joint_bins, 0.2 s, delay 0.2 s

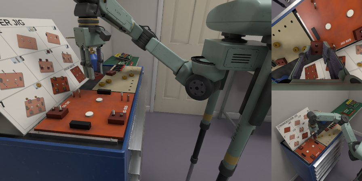R joints 40 113 -63 95 -61 113 -83, 649 105 97, -2 0 -100, 49 87 -1, 35. Torso joints 575. Base. Camera 448 582 260, 9 -90 -43, -99 -11 3

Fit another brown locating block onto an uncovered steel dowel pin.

115 125 124 115 120 130 95 55 128 128 128 128
